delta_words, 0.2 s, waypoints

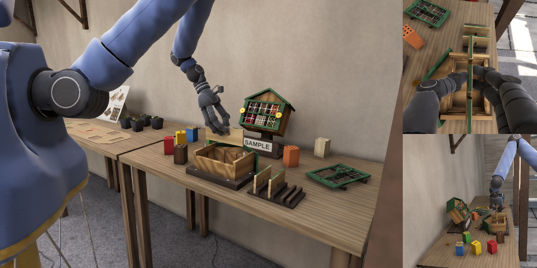R 86 284 1035, 43 81 -39, -64 -3 -76, 3, tips 0 -13 176, 15 12 178, -15 12 178. Base. Camera 480, 0 28 96, 100 1 0

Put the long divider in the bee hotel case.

R down 15 tipaway 0 close 3t500513494i500490496m500490496
